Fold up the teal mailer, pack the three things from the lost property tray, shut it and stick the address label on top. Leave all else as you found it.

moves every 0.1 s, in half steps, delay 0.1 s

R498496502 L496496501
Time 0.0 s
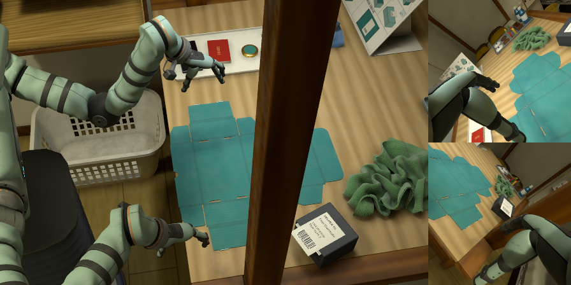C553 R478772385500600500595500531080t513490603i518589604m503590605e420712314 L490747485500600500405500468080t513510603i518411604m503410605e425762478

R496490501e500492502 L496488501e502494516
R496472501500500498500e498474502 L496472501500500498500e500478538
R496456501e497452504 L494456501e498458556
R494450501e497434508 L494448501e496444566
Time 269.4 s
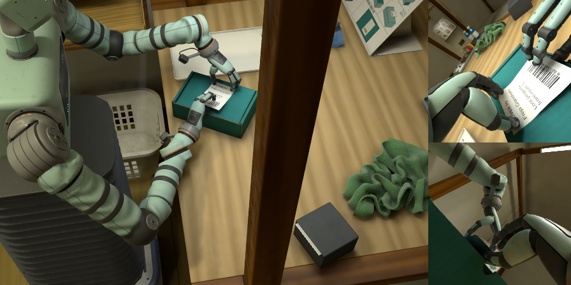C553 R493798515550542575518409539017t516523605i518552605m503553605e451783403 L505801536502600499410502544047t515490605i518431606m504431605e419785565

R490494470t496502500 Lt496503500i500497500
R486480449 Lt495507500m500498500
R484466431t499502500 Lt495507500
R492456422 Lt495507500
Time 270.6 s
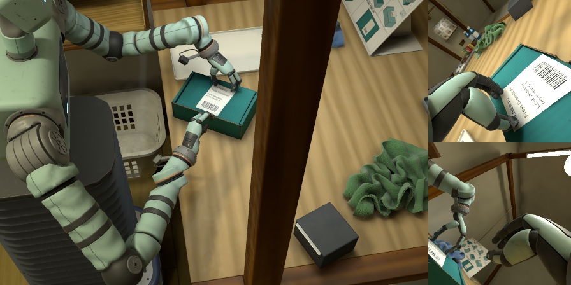C553 R492782484550542576518409538013t513526605i518552605m503553605e446771373 L505801535502600499410502544045t513488605i518430605m504430605e419785565

Lt494512499
R499498504
R499498508
Lt494512499
R499498504
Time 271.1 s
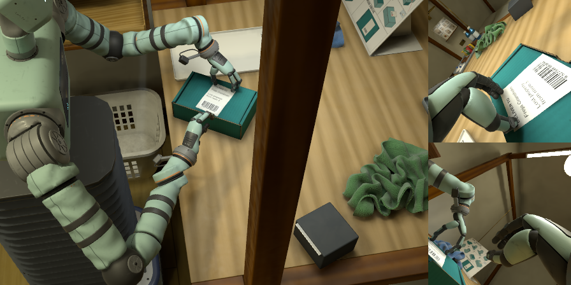C553 R492782484550542576518409538013t513526605i518552605m503553605e446771373 L505801535502600499410503544047t513490604i518430605m504430605e419785565

hold
Lt494512499
L495506507
L495494507
L496482499498506500500t497506499e506498499
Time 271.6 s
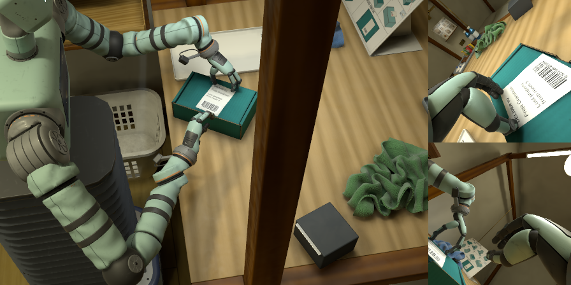C553 R492782484550542576518409538013t513526605i518552605m503553605e446771374 L505801536502600500410502544052t511495604i518430605m504430605e419785565

R498496502 L495478483502518502500t502496501
L494488475503522505500t505491501
L496504485t505491501
L497514495
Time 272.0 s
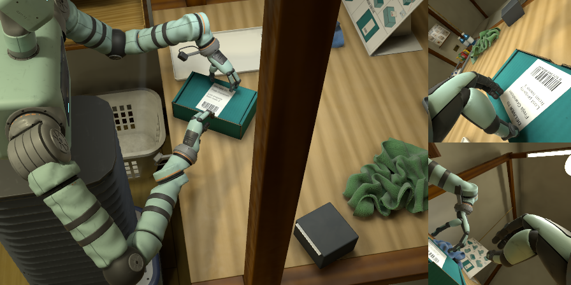C553 R492782485550542576518409538013t513526605i518552605m503553605e446771373 L504799533500600501416500554053t511496605i518430605m504430605e421784565

L498518500500500500500
L498514500
L498510502
Lm500500501
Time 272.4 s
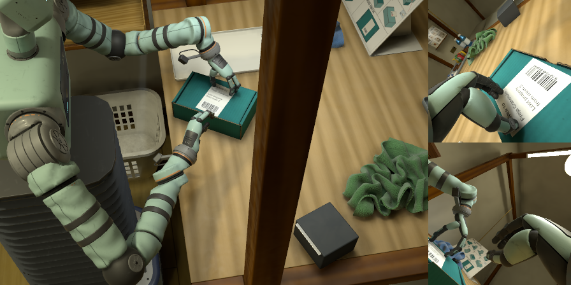C553 R492782485550542576518409538013t513526605i518552605m503553605e446771373 L504801533500600501416500554049t512492605i518430605m504430605e421784565

hold
Lt500499500
hold
Lt501498500
Lm500499501
Lt501497500
L498504502
L498490502
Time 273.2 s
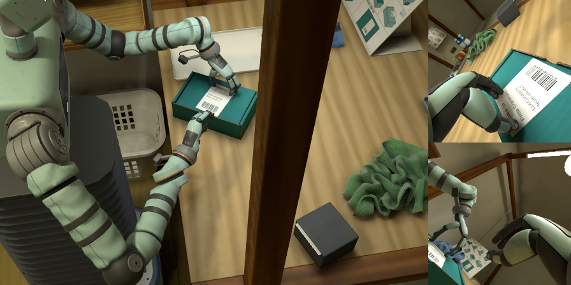C553 R492782485550542576518409538013t513526605i518552605m503553605e446771374 L504801533500600501416500554049t513492604i518430605m504430605e421784565

L493480491m500499502
L479480468t499500500m500500501
L472492459t500501500m500501500
L480506475m500501499
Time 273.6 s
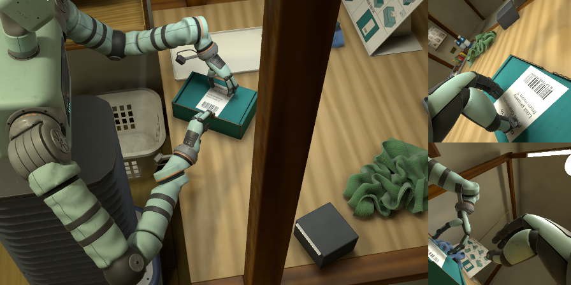C553 R493782485550542575518409539013t513526605i518552605m503553605e446771373 L501799528500600501416500554048t513490604i518430605m504430606e420785564

L493516493t500501500
L500520500
L500518500e494508489
L498512502
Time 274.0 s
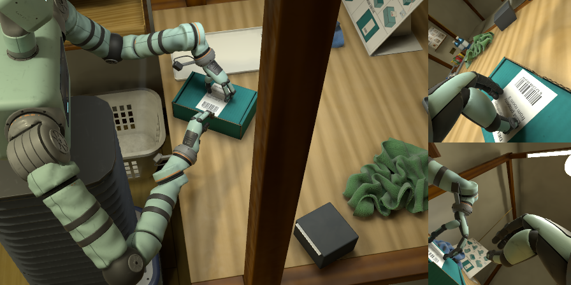C553 R492782485550542576518409538013t513526605i518552605m503553605e446771373 L500801526500600500416500554048t513491604i518430605m504431605e419786563

hold
Lm500499501
L498506502m500498501
L498494502
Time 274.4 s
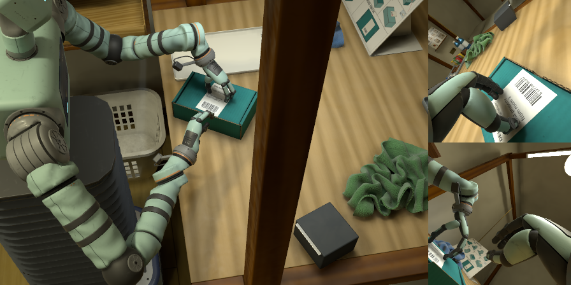C553 R492782484550542576518409538013t513526605i518552605m503553605e446771374 L500801526500600501416500554048t513491604i518430605m503431605e419786562

L493482493i500501500
L480480471
L474488462m500501500
L482504475
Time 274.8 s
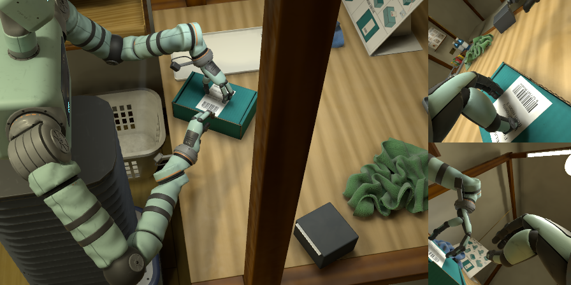C553 R492782485550542575518409539013t513526605i518552605m503553605e446771373 L497799522500600501416500554048t513491604i518431605m503429606e419787561

L493516493
L498520500
L500518502
hold
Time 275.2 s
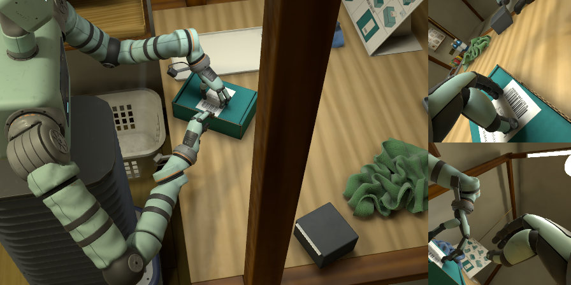C553 R492782485550542576518409538013t513526605i518552605m503553605e446771374 L497802520501600500416500554048t513491604i518431605m503431605e417788560

Li500499500m500499501
hold
L497508504
L497494504m501498501
L493484493
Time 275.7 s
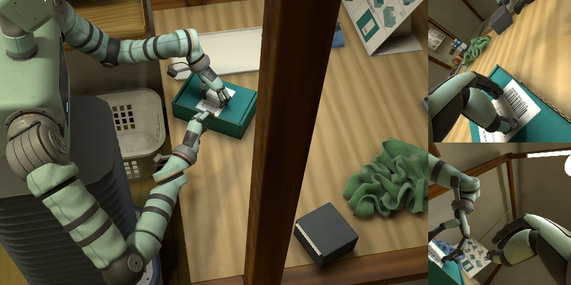C553 R492782485550542576518409538013t513526605i518552605m503553605e446771374 L497802520500600501416500554048t513491604i518430605m503430605e417788560

L481480469e503504482
L472488459m500501500
L480502473
L493514493
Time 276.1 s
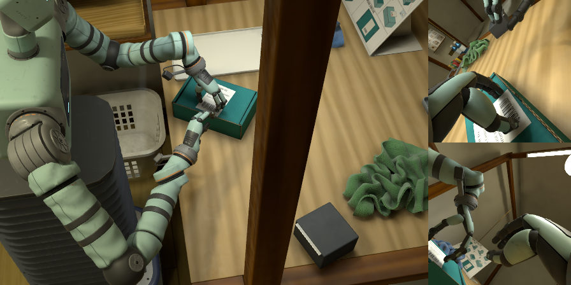C553 R492782485550542576518409538013t513526605i518552605m503553605e446771373 L493800515500600501416500554049t513491604i518430605m504430606e417789558

L498520500
L498520502
hold
hold
